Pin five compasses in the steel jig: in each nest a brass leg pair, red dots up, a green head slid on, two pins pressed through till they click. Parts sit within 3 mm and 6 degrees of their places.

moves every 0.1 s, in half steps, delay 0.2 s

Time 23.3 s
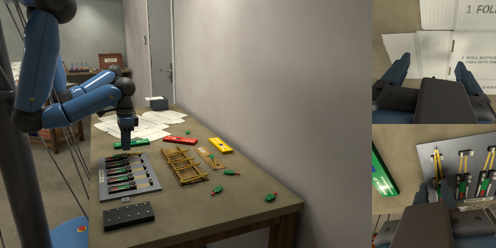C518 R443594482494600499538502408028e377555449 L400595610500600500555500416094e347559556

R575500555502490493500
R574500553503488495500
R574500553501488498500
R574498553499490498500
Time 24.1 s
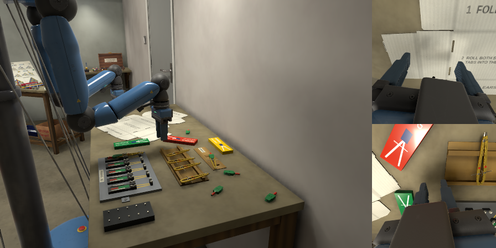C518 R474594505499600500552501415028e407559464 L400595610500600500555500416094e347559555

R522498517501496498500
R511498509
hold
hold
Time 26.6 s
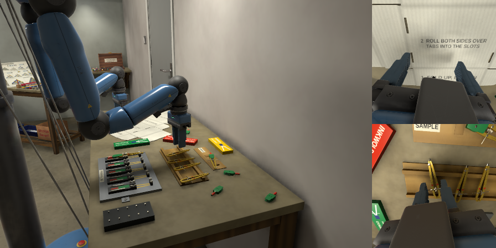C518 R491594484500600500555500416028e426558444 L410595584500600500555500417094e357559529

R500528500
R500526500
R500520500
R500514500
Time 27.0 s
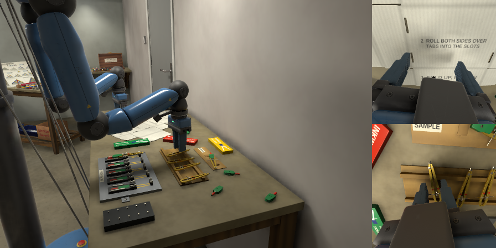C518 R491600484500600500555500416028e425558443 L410595584500600500555500417094e357559529

hold
hold
R500498500500500500482
hold
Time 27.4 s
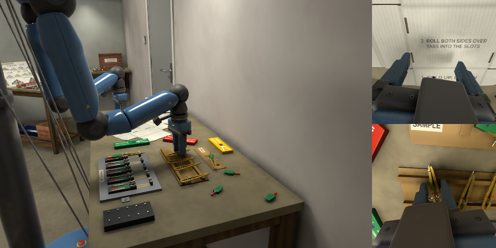C518 R491602484500600500555500416028e424559443 L410595584500600500555500417094e357559529

hold
hold
R500500500
hold
hold
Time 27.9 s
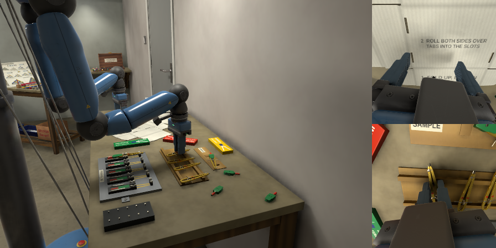C518 R491602484500600500555500416016e425559443 L410595584500600500555500417094e357559529

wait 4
R501500498
hold
R500500500
hold
hold
R500492500
R498482499
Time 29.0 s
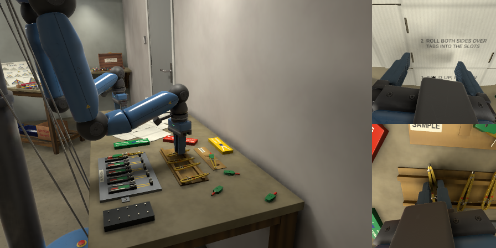C518 R491602484500600500555500416016e425559443 L410595584500600500555500417094e357559529

R486474494500502500500
R466470485500506500500
R450474477500508500500
R433484472500510500500
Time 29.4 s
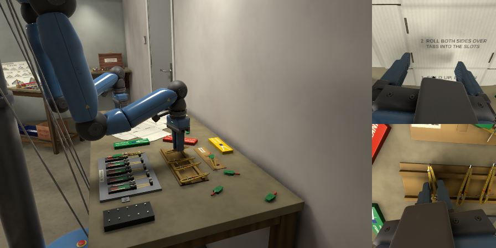C518 R488597482500600500553500415016e422559442 L410595584500600500555500417094e357559529

R419492466500514500500
R411498461500516500500
R407500459500516500500
R409500460501516502500
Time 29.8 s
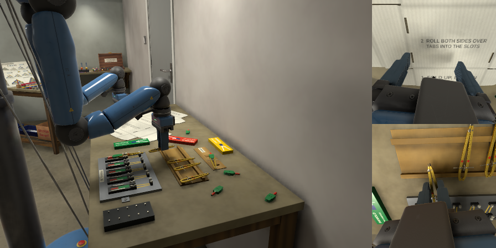C518 R471594475501600500544500410016e407559432 L410595584500600500555500417094e357559529

R421504465501514502500
R438508473498510501500
R457514481498508501500
R471516488
